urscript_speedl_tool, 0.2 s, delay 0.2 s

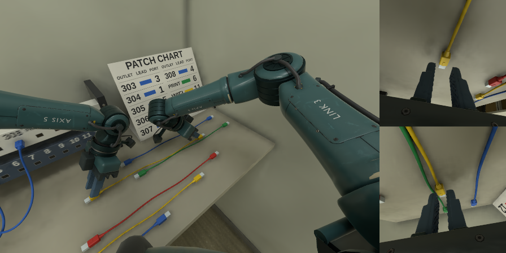R 18 409 460, 50 76 41, -63 0 77, 13. L -268 407 231, -39 84 -38, 70 0 -71, 23. Base. Head -17 39. Camera 445, 0 63 78, 100 0 0

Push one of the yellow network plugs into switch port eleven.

speedl(in_tool([0.019, 0.001, 0.017, 0.00, 0.00, 0.00]), a=5) # right
rq_move(225) # right
speedl(in_tool([0.014, -0.003, 0.020, 0.00, 0.00, 0.00]), a=5) # left
rq_move(202) # left
set_base([0.000, 0.000, 0.00])
set_head([0.00, 0.00])
